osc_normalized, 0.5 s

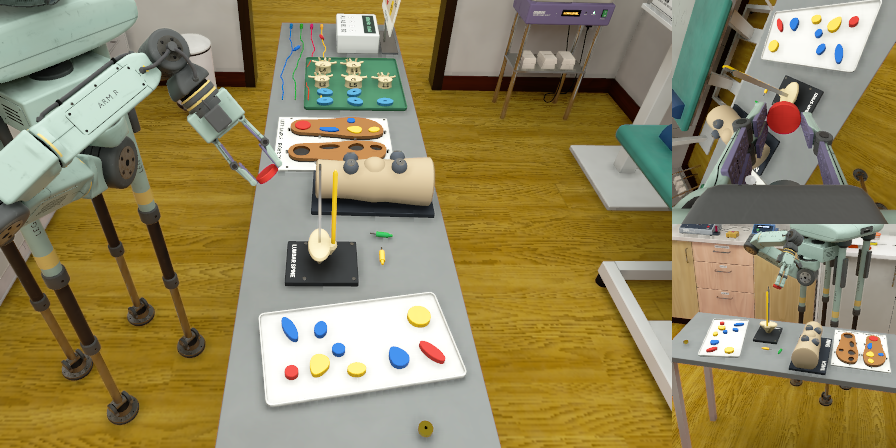R 564 109 238, 61 19 -77, -36 -80 -49, 43. Base. Camera 1092 -448 798, -40 62 -68, 83 56 3

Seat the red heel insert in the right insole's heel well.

[-0.466, 0.612, 0.007, 0.139, 0.144, 0.313, 0.36, 0.000, 0.000, 0.000]
